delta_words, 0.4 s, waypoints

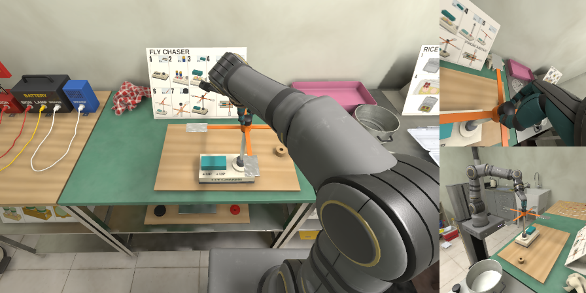R 77 416 446, -1 100 -1, 66 1 75, 13, tips 14 21 104, 13 58 105, 6 37 53. Base. Head 1 50. Camera 698, 0 77 64, 100 0 0

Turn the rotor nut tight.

R right 1 up 1 cw 29 tipright 1 close 13t500511497i501490497m500500500 E500500
